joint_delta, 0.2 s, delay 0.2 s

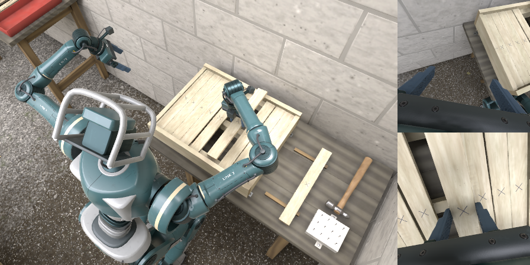R joints 104 29 -101 87 -85 91 56, 518 -151 176, 5 -14 -99, 0 -99 14, 46. L joints 83 92 -56 113 -76 79 -6, 420 390 302, 51 -28 -81, -49 -87 -1, 110. Torso joints 259. Base. Camera -117 -489 1287, 38 34 -86, 61 -79 -5

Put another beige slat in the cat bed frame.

R484512499508492478494490 B500500500
